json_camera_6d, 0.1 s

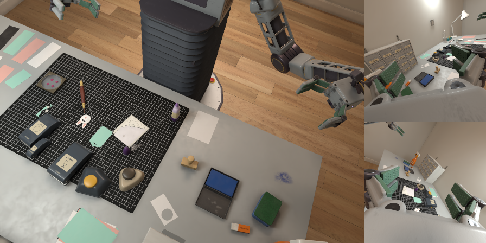R -330 -355 894, 60 75 -29, -69 30 -65, 112. L 369 -44 786, -93 30 -20, -35 -85 39, 112. Camera 929, 9 -50 -86
{"right": {"position": [-0.330, -0.355, 0.894], "rotation": [0.405, -0.590, -0.698, -0.694, 0.299, -0.655], "gripper": 0.112}, "left": {"position": [0.369, -0.044, 0.786], "rotation": [0.051, -0.430, -0.901, -0.354, -0.852, 0.387], "gripper": 0.112}}

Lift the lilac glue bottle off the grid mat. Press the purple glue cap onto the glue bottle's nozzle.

{"right": {"position": [-0.330, -0.355, 0.894], "rotation": [0.405, -0.590, -0.698, -0.694, 0.299, -0.655], "gripper": 0.112}, "left": {"position": [0.369, -0.044, 0.786], "rotation": [0.051, -0.430, -0.901, -0.354, -0.852, 0.387], "gripper": 0.112}}
